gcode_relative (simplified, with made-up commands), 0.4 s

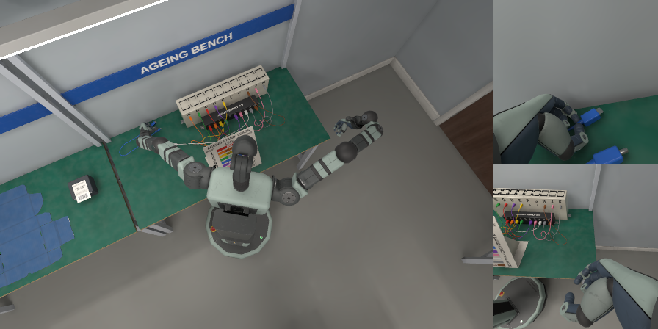R 444 -427 1153, -56 43 -71, 82 18 -54, 10, tips 15 24 91, 14 56 92, 5 36 62, -8 34 55. L 451 656 798, 50 -22 -84, -50 -86 -7, 0, tips 15 -32 89, 16 -45 92, 5 -37 57, -8 -34 51. Base. Camera -231 -45 2523, 30 3 -95, 17 -99 2

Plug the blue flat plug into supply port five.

T1 G91 G1 X0.5 Y0.9 Z0.2 A0.0 B0.0 C0.0 S9.5
T2 G91 G1 X-6.9 Y-5.4 Z15.2 A0.0 B0.1 C1.0 S0.0
T2 M100 (middle) 0.0 -0.1 -3.7
T2 M100 (ring) 0.0 0.0 -1.8
